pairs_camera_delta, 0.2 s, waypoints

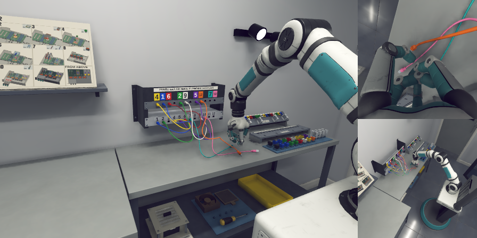R 305 127 964, 9 96 27, 1 -27 96, 22, tips 0 -19 132, -14 5 115, 11 16 133, -11 16 133, 21 8 90. Base. Camera 1308, 2 -96 -27

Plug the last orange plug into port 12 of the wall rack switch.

rotation rx=+0.1 ry=+0.5 rz=+0.2 grip=-1 thumb thumb_x=+0 thumb_y=+0 thumb_z=+1 index index_x=-5 index_y=+1 index_z=-8 middle middle_x=+0 middle_y=+0 middle_z=+0 ring ring_x=+0 ring_y=-1 ring_z=+0 little little_x=-1 little_y=-1 little_z=+4 | base forward=+1 left=+0 turn_left=+0.0
